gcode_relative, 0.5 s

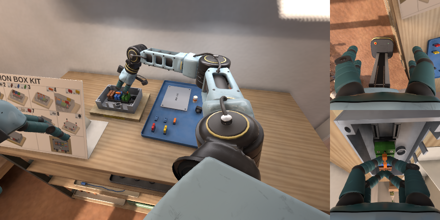R 581 -467 94, 45 18 -87, -33 94 2, 2, tips 18 -9 130, 19 9 130, -19 4 130, -19 -5 130. L 409 -53 266, 0 0 -100, 0 -100 0, 112, tips 19 66 131, 19 -66 131, -19 -66 131, -19 66 131. Base. Head -59 45. Camera 96 -73 543, 36 -60 -71, -86 -51 0

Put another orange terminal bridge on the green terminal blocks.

T1 G91 G1 X0.5 Y0.0 Z-6.1 A0.0 B0.0 C0.0 S0.0
